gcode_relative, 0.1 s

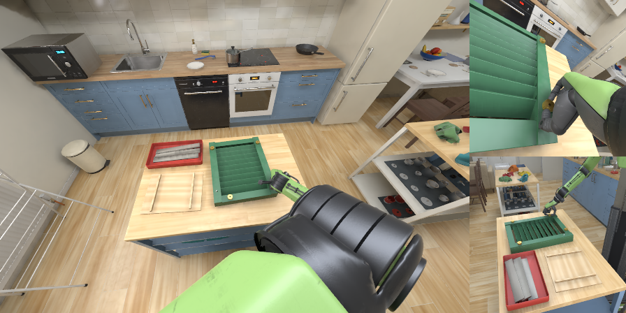R 335 -447 54, 0 0 -100, 65 -76 0, 11, tips 18 29 107, 17 66 108, 6 44 71, -10 41 64. Base. Head -35 52. Camera 111 -44 818, 51 -35 -79, -57 -82 0

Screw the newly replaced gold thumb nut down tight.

G91 G1 X0.0 Y0.0 Z0.0 A0.0 B0.0 C0.0 S15.2
M100 (thumb) -1.3 -0.4 0.2
M100 (index) 1.8 0.5 -0.1
